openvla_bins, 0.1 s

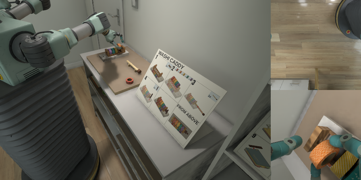R -126 -360 1294, 55 38 74, -65 75 10, 50, tips 0 -33 147, 29 16 146, -29 17 147. L -822 -442 1074, 0 78 63, 87 31 -38, 142, tips 0 82 147, 71 -41 147, -71 -41 147. Base. Camera 650, 0 -77 -63

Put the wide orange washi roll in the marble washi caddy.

128 128 128 128 128 128 64 128 128 128 128 128 128 128 128 128 128 128 128 128 128 128 255 128 128 128 128 128 128 128 128 128 128 128 128
